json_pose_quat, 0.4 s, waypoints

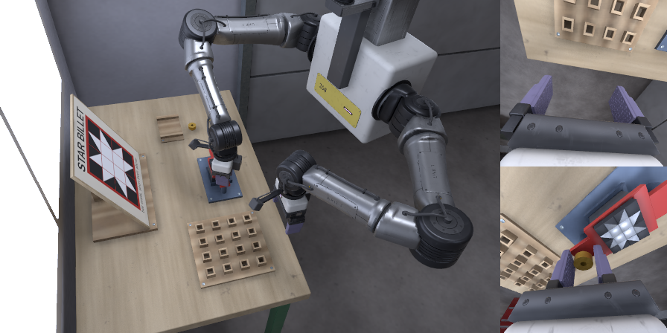R 466 -14 84, 0 0 -100, -69 -73 0, 33. L 410 226 158, 0 0 -100, -25 -97 0, 94. Camera 862 683 1034, -38 -55 -75, -86 51 7
{"right": {"position": [0.466, -0.014, 0.084], "rotation": [0.000, -0.929, 0.369, 0.000], "gripper": 0.033}, "left": {"position": [0.410, 0.226, 0.158], "rotation": [0.002, 0.992, -0.127, -0.001], "gripper": 0.094}}

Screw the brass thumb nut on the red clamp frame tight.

{"right": {"position": [0.466, -0.013, 0.084], "rotation": [0.001, -0.992, -0.123, 0.000]}, "left": {"position": [0.411, 0.226, 0.158]}}
